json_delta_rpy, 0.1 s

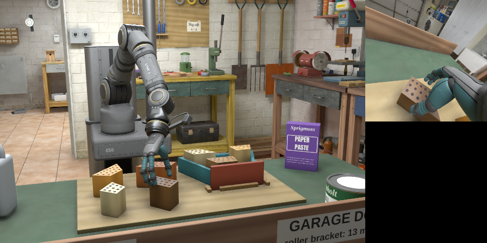R 605 57 932, 21 20 -96, 69 -73 0, 62, tips 13 2 105, 18 75 105, 3 77 106. Base. Camera 1537 -127 1286, -94 25 -21, 26 97 -1

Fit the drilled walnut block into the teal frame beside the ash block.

{"arm": {"position": {"x": 0.4, "y": 0.3, "z": -2.6}, "grip": 0.68, "thumb": {"thumb_x": 0.0, "thumb_y": 1.2, "thumb_z": 0.0}, "index": {"index_x": 0.0, "index_y": -1.7, "index_z": 0.0}, "middle": {"middle_x": 0.0, "middle_y": -1.5, "middle_z": 0.0}}}
